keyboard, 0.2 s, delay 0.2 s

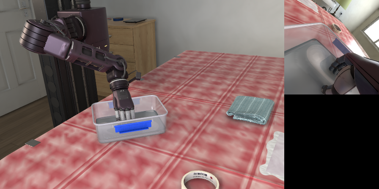R -69 443 810, 1 100 0, 26 0 -97, 37, tips 13 14 105, 18 64 105, 3 63 105, -11 64 102, -23 66 92. Camera 462, -2 39 92, 100 6 0

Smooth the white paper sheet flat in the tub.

> r29 z44 thumb 0 -8 -1 index 0 5 0 middle 0 7 0 ring 0 5 0 little 0 5 -2
